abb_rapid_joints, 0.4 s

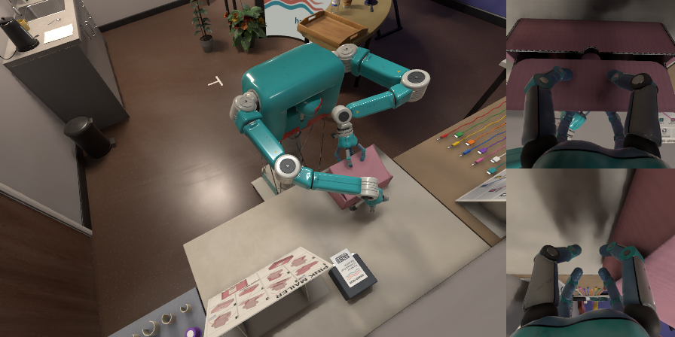R joints 77 17 -66 53 93 -64 -89, 568 26 62, 3 47 -88, -68 66 33, 40, tips 0 -27 123, 26 0 123, 0 27 123, -27 0 123. L joints 90 32 -85 127 53 -91 69, 392 47 132, 55 -3 -83, -55 73 -40, 67, tips 0 40 123, 42 0 123, 0 -41 123, -41 0 123. Torso joints 407. Base. Camera 765 -564 1035, -53 21 -82, 51 85 -11
T_ROB_R: MoveAbsJ [76.7,17.3,-66.5,53.1,93.4,-64.2,-88.6], vmax, fine, tool0;
T_ROB_R: g_MoveTo 40.3;
T_ROB_R: Set_thumb [0.0,-27.0,123.1];
T_ROB_R: Set_index [26.0,0.0,122.9];
T_ROB_R: Set_middle [0.0,26.7,122.8];
T_ROB_R: Set_ring [-27.0,0.0,123.2];
T_ROB_L: MoveAbsJ [90.4,31.9,-85.4,127.1,53.0,-91.1,68.7], vmax, fine, tool0;
T_ROB_L: g_MoveTo 67.1;
T_ROB_L: Set_thumb [0.0,39.9,123.0];
T_ROB_L: Set_index [41.8,0.0,123.1];
T_ROB_L: Set_middle [0.0,-40.5,123.2];
T_ROB_L: Set_ring [-41.0,0.0,123.2];
Set_torso [406.5];
Set_base [0.0,0.0,0.0];

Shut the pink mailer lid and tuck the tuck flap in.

T_ROB_R: MoveAbsJ [76.6,17.3,-66.6,53.5,93.2,-63.9,-87.8], vmax, fine, tool0;
T_ROB_R: g_MoveTo 40.0;
T_ROB_R: Set_index [28.0,0.0,123.1];
T_ROB_R: Set_middle [0.0,26.8,122.9];
T_ROB_R: Set_ring [-26.9,0.0,123.3];
T_ROB_L: MoveAbsJ [89.0,30.3,-87.6,127.1,52.1,-91.2,70.9], vmax, fine, tool0;
T_ROB_L: g_MoveTo 67.2;
T_ROB_L: Set_thumb [0.0,40.1,123.8];
T_ROB_L: Set_index [40.6,0.0,123.3];
T_ROB_L: Set_ring [-38.2,0.0,123.3];
Set_base [-0.1,0.0,0.0];
